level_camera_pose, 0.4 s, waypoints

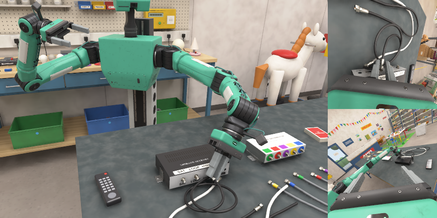R -331 114 955, 94 19 -29, -34 31 -89, 110. L 150 452 571, -44 78 -45, -76 -59 -29, 17. Camera 492, 1 40 92, 100 -1 0
R417529489594519471466531411110 L538613393456578455424441471017

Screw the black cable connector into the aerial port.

R417528489594519471466531411110 L537613393488593465409475465017
